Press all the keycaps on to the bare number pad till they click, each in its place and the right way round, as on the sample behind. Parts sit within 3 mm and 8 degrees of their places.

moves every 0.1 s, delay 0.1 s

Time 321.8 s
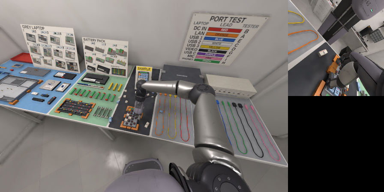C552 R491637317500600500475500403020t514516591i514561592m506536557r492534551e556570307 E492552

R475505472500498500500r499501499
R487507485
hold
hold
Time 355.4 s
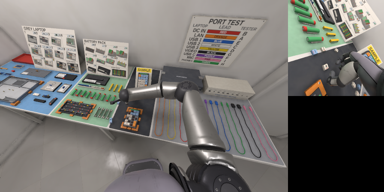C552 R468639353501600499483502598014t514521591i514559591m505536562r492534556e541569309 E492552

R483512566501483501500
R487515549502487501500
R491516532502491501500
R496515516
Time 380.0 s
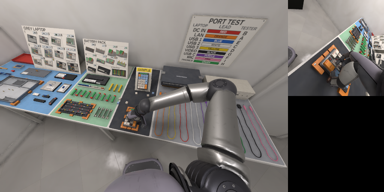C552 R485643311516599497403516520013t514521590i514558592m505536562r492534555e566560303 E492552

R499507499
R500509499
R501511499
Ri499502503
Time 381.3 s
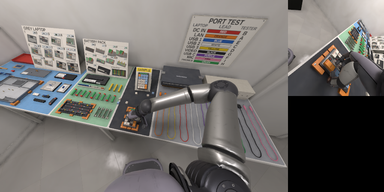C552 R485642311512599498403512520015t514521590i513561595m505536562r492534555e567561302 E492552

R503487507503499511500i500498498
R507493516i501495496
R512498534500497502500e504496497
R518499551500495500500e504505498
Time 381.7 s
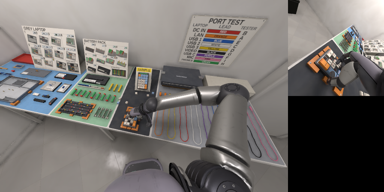C552 R486638315500600501402500519015t514520590i514560593m505536562r492534555e574562299 E492552

R523499566500494500500e504517499
R527499574500493500500e498524503
R529499578500492500500
R528500577500492500500
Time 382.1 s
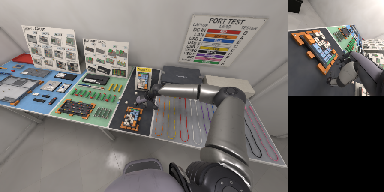C552 R495638339501600500401501512014t514520590i514559592m505536562r492534555e575566298 E492552

R526507571501493500500
R523514562501494500500
R517517545501496500500
R510517529501497500500
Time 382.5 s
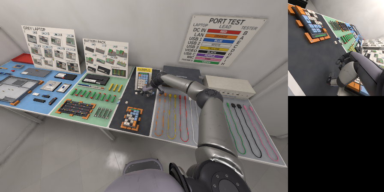C552 R505641363500600499400500503014t514520590i514559592m505536562r492534555e564575303 E492552

R505515514
R502512505
R501507501
hold
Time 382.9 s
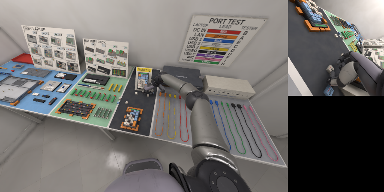C552 R507647369500600500400500501014t514520590i514559592m505536562r492534555e555580306 E492552

hold
R499499499
hold
Rt500502500i500496500
R500502498t501503500i501495500
R500505498500501500500i501495500
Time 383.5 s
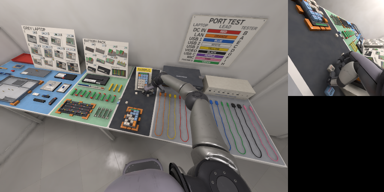C552 R507647369500600500400500502014t514521590i514558592m505536562r492534555e555581306 E492552

R500506498t501503500i501495500
Rt500503500i500495500
Rt500503500i500495500
Rt500503500i501495500
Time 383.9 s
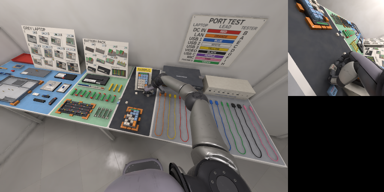C552 R507649369500600500400500502007t515524590i515551592m505536562r492534555e555582306 E492552

Rt500500499i501498498
R499499499t500502498i501497497m500500498r500500498
R499494499m500500497
R499486498t500504499i500496499r500500497
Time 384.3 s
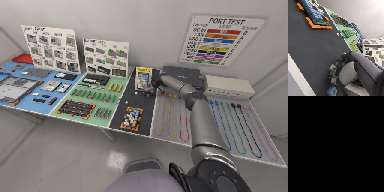C552 R507649369500600500400500502006t515524591i516550592m505536562r492534555e555582306 E492552

R496476492m500500497e515487498
R491470484500501500500m500500497r500500498e523483495
R484474471500503500500r500501498
R477484458500505500500
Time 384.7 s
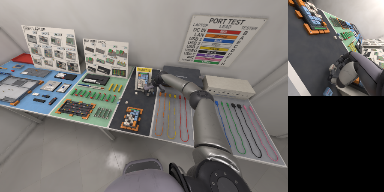C552 R506642366500600500400500503006t515525591i515550592m505536558r492534552e560578305 E492552

R471493445500506500500m500501498
R467497437500507500500
R464498433500508500500e513475493
R464499433499508500500e501472498
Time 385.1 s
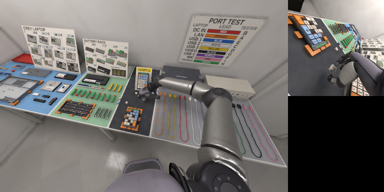C552 R496639349501600501401501510006t515525591i515550592m505537556r492535550e570569301 E492552

R467499437499507501500e493470501
R471500446499506501500e485471504
R479504460499505501500e483481505
R486508474
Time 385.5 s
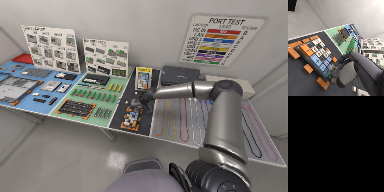C552 R485638327500600501402500519006t515525591i515550592m505537555r492535550e568559301 E492552

R493507486499502500500
R497504494
hold
hold
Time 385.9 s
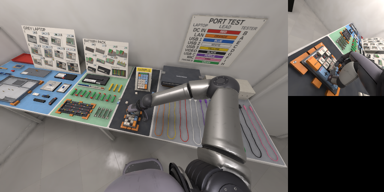C552 R481641320500600500403500522006t515525591i515550592m505537555r492535550e565557302 E492552

hold
R499503500
R499506500
R499507500
R499506500
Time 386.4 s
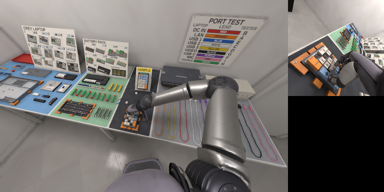C552 R481642321500600500403500523006t515524591i515550592m505537555r492535550e564557303 E492552

R499505499
R499504499
hold
hold
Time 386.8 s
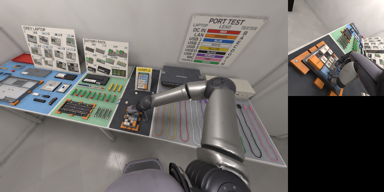C552 R481644321500600500403500523007t515524591i515550592m505537555r492535550e564559303 E492552

Rt500503499i500497499r500500499
R500499499t500501500i500499500r500500499
R499496499499499496500t500499500i500501500r500500501
R500493500498499491500t500498500i500502500r500500501
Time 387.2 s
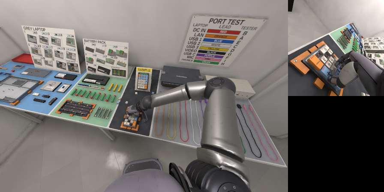C552 R481644321500600500403500523007t515524591i515550592m505537555r492535550e564559303 E492552

R505492501498500489500t500496501i500504500
R511494502498500488500t499496500i499508500m500500502r500500501
R511497501t500498499i499506499m500499504r500499503
R506498501499500496500t500500499m500500505r500499504
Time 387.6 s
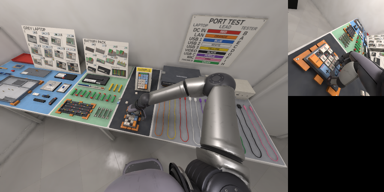C552 R483642321512599498403512522012t514521592i515554592m505537556r492535551e561554304 E492552

Rm500500504
Rm500500503r500500502
hold
R499500498
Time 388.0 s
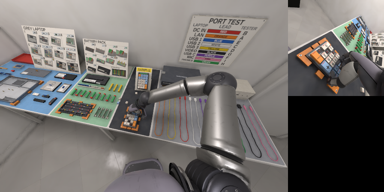C552 R485641321515599497404516522014t514520591i514558591m505537561r492534555e561553303 E492552

R502500496m500500501
R504501493
R504502494
R502503497
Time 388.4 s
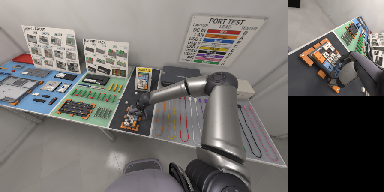C552 R486642320515599497404516522014t514520591i514558591m505537562r492534555e561553303 E492552

R500505499
R499506499
R499506499
R500507499e499508502
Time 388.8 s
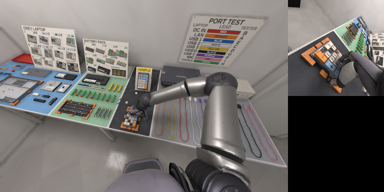C552 R486643320515599497404515522014t514520591i514557590m505537562r492534555e561554303 E492552

R500509499i500501502
R501511499
R502511499i499503504
hold
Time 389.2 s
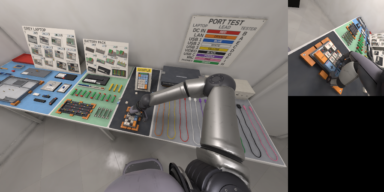C552 R486645320514599497403514522012t514521591i515555588m505537562r492534555e561555304 E492552

Ri499505505
Ri499506506
Ri498507506
R502508498i498508507
R503500498500500499500i498509507
R503492499500500502500i498510507
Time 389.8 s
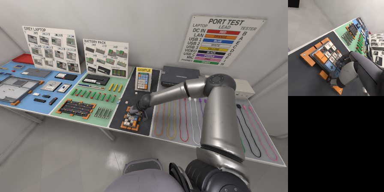C552 R486644320513599497403513522012t514521591i515555590m505537562r492534555e562556304 E492552

R503486499501500508500
R502483501503501512500i499507503
R505487506503506510500i501498498
R509493515502513505500i501495496
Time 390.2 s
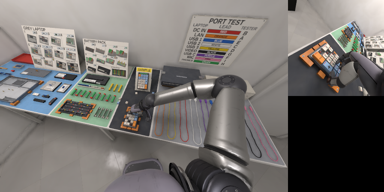C552 R487640320503600499403503523017t514521591i513565596m505537562r492534555e567554301 E492552

R518498531500526502500i501495496e518510492
R526500547500538500500i500497498e519517492
R535500562500550500500
R540499570501557500500
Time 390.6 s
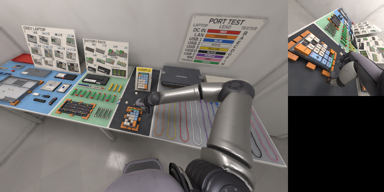C552 R492639330500600499413500549015t514520591i514559592m505537562r492534555e574557298 E492552

R542499575501560500500
R542500574501560499500
R538507568501556499500
R533514559501549499500
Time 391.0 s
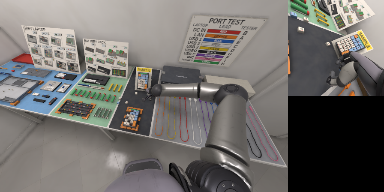C552 R509639359500600499476501597014t514521591i514559592m505537562r492534555e574562299 E492552

R524517543501536500500
R515516527501523500500e481516510
R507514512501512500500e489513505
R502512504e494510502
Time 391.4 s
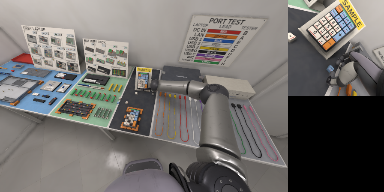C552 R518645374500600500518500598014t514521591i514559592m505537562r492534555e565568303 E492552

R499507500
hold
hold
hold
